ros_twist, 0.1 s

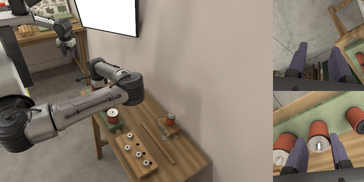R 411 64 98, 1 1 -100, 25 97 1, 40. L 350 350 189, 0 0 -100, 70 -72 0, 39. Base. Camera 131 -699 842, 42 61 -67, 85 -53 6

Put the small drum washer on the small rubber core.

right_twist: {linear: {x: 0.000, y: 0.000, z: 0.000}, angular: {x: 0.00, y: 0.00, z: 0.00}}
right_gripper: {position: 0.050}
left_twist: {linear: {x: 0.000, y: 0.000, z: 0.000}, angular: {x: 0.00, y: 0.00, z: 0.00}}
left_gripper: {position: 0.039}
cmd_vel: {linear: {x: 0.000, y: 0.000}, angular: {z: 0.00}}
